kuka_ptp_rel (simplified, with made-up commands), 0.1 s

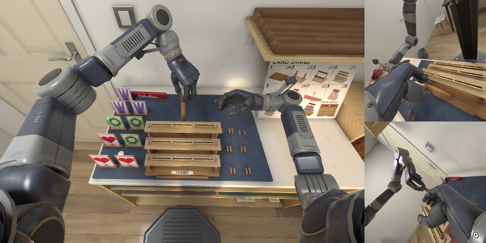R joints 50 43 -51 64 122 -97 4, 453 -154 274, -63 78 0, 78 63 -1, 36, tips 15 21 125, 21 73 126, 4 72 126, -13 73 121, -27 74 109. L joints 8 86 -72 48 113 -101 -87, 505 -3 278, -1 -1 -100, 68 73 -1, 10, tips 16 -33 124, 24 -57 126, 6 -59 125, -10 -41 57, -22 -41 52. Torso joints 631. Base. Head 0 54. Camera 107 0 682, 58 0 -82, 0 -100 0

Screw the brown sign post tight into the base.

R: PTP_REL {A1 0.02, A2 -0.06, A3 -0.03, A4 0.21, A5 -0.05, A6 0.11, A7 0.10}
L: PTP_REL {A1 4.15, A2 -1.45, A3 1.08, A4 6.35, A5 -0.60, A6 5.61, A7 9.83}
L: GRIP(13.6)
L: SET_thumb({thumb_x 0.3, thumb_y 1.7, thumb_z 0.3})
L: SET_index({index_x 0.1, index_y -1.5, index_z 0.1})
L: SET_middle({middle_x 0.0, middle_y -2.2, middle_z 0.1})
